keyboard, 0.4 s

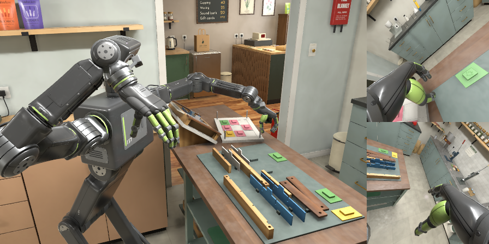R -81 290 652, 0 100 1, 91 0 -41, 96, tips 15 -12 123, 21 106 124, 4 106 125, -13 107 122, -28 104 102. L 415 582 1354, 0 100 0, -98 0 -22, 38, tips 14 -20 124, 24 -73 125, 6 -73 125, -10 -40 66, -21 -39 60. Base. Camera 687, -1 36 93, 100 3 0

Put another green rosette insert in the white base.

L> d17 f23 s85 q4
